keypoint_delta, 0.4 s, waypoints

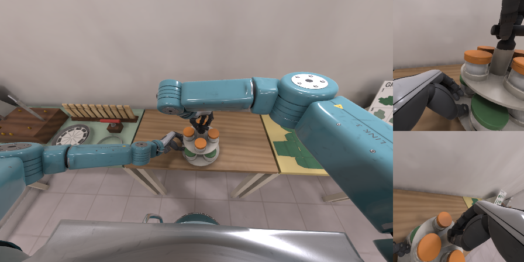R 15 406 333, 0 100 1, 83 0 56, 10, tips 10 32 124, 20 52 125, 3 62 126. L -60 554 328, 67 74 3, 4 1 -100, 20, tips 15 -29 124, 21 -64 125, 4 -64 125. Base. Head 2 53. Camera 1371, 0 80 60, 100 0 0

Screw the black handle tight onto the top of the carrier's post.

R503500499505500509492500490t509530488i499484492m501486494 L500506499499501494498501506t500500500i500500500m498488504 B500500500
